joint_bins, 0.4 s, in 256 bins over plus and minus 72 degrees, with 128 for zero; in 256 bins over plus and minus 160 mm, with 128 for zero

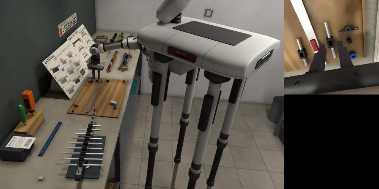R joints 41 98 -106 82 101 -75 93, 830 -15 49, 1 0 -100, 82 58 1, 26. Torso joints 679. Base. Camera -476 970 917, 55 -64 -53, -74 -67 4

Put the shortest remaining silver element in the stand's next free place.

128 125 126 128 125 130 129 60 128 128 128 128
